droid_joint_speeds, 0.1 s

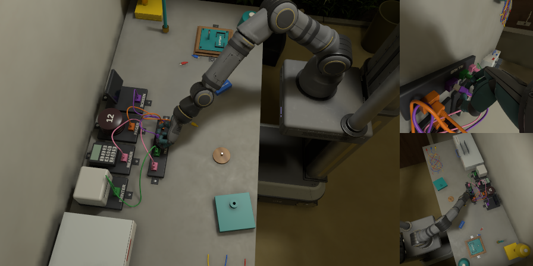R joints 2 49 36 93 3 -6 -113, 597 281 52, 82 -4 -58, -10 97 -20, 5, tips 14 26 90, 15 50 92, 5 38 52. Torso joints 542. Base. Camera 439 741 1047, 1 -44 -90, -99 -11 4

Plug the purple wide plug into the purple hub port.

[0.88, 0.75, 0.94, 0.20, -0.56, -0.34, -0.19, 1.00, 0.000, 0.000, 0.000, 0.000, 0.000, 0.000, 0.000, 0.000, 0.000, 0.007, 0.000, 0.000, 0.00]
